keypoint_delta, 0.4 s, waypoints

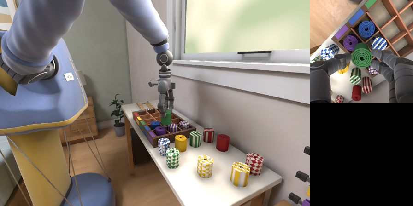R 47 280 712, 1 100 -1, 38 0 93, 45, tips 0 -34 176, 15 33 178, -15 33 178. Base. Camera 434, -1 31 95, 100 3 0

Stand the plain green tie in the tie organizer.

R419512593503500515492499489t500511497i500490498m500491498 B500500500
